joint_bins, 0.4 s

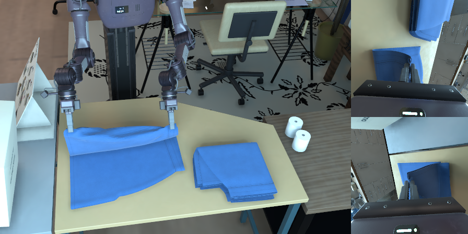R joints 38 5 15 82 12 -83 -108, 715 -387 197, 57 -10 -82, -80 14 -58, 4. L joints 42 5 -34 69 -23 -62 137, 736 32 111, 63 -10 -77, 76 -13 64, 5. Torso joints 743. Base. Camera 1891 -417 1363, -67 27 -69, 33 94 5

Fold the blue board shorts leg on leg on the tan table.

126 128 128 131 128 127 128 0 126 129 128 132 128 127 128 16 128 131 128 128
